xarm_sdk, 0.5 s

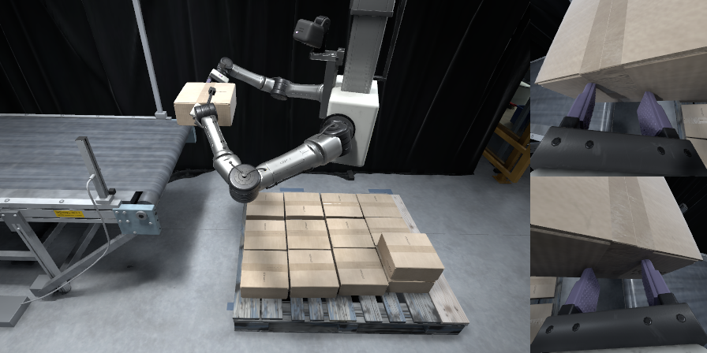R 678 -121 1079, 7 90 -44, 80 21 57, 60. L 603 159 1078, 51 -74 -44, -80 -21 -57, 60. Base. Camera 43 1198 1621, 21 -77 -60, -96 -27 2
right.set_servo_cartesian([678.4, -121.3, 1079.4, 127.5, -44.3, 147.4])
right.set_gripper_position(544)
left.set_servo_cartesian([603.0, 158.6, 1078.5, -127.5, -44.4, -117.2])
left.set_gripper_position(543)
base.move(0.0, 0.0, 0.0)

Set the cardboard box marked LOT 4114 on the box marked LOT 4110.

right.set_servo_cartesian([677.0, -104.1, 1082.4, 126.6, -44.4, 148.7])
right.set_gripper_position(543)
left.set_servo_cartesian([607.0, 145.2, 1080.9, -126.8, -44.8, -118.2])
base.move(-21.8, -5.7, 0.0)
